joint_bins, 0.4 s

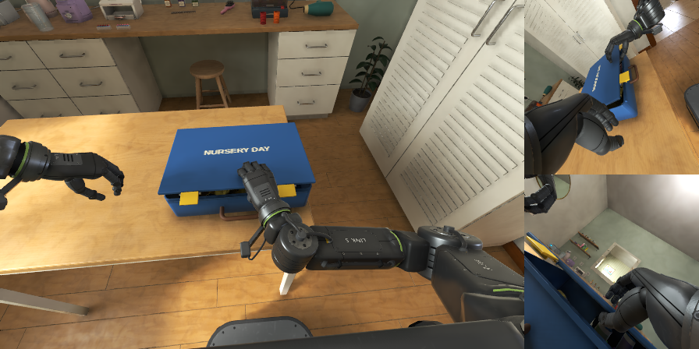R joints 37 34 -80 133 -40 -70 76, 439 12 128, 72 27 -63, 59 23 77, 22, tips 12 22 104, 18 57 105, 4 57 106, -11 57 102, -23 58 91. L joints 83 89 -83 122 110 -59 -34, 402 295 162, 0 0 -100, -48 88 0, 16, tips 13 -25 104, 18 -53 105, 4 -54 105, -10 -54 102, -23 -56 92. Torso joints 679. Base. Camera 128 -4 542, 62 -5 -78, -8 -100 0

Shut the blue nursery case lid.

126 129 129 128 128 129 127 68 129 128 129 128 128 128 128 128 128 128 128 128 128 128 128 128 128 128 128 128 128 128 48 128 128 128 128 128 128 128 128 128 128 128 128 128 128 128 128 128 128 128
